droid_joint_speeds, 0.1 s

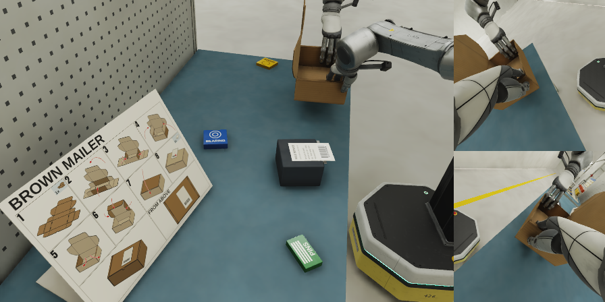R joints 63 65 -84 119 88 -37 -25, 527 -167 975, 0 -3 -100, 6 100 -3, 5, tips 24 80 122, 29 101 132, 6 100 141, -17 99 135. L joints 53 60 -67 114 92 -50 -36, 539 159 975, 0 2 -100, 4 100 2, 7, tips 27 -89 115, 30 -111 131, 6 -114 141, -19 -115 131. Torso joints 867. Base. Camera 802 1121 1540, 7 -77 -63, -100 -9 0

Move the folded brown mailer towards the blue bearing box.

[0.00, -0.01, 0.00, 0.00, -0.02, 0.00, 0.02, 1.00, 0.000, 0.000, 0.000, 0.000, 0.000, 0.000, 0.000, 0.000, 0.000, 0.000, 0.000, 0.000, 0.00, 0.00, 0.00, 0.00, 0.01, 0.00, -0.01, 1.00, 0.000, 0.000, 0.000, 0.000, 0.000, 0.000, 0.000, 0.000, 0.000, 0.000, 0.000, 0.000, 0.000, 0.006, 0.035, -0.05]
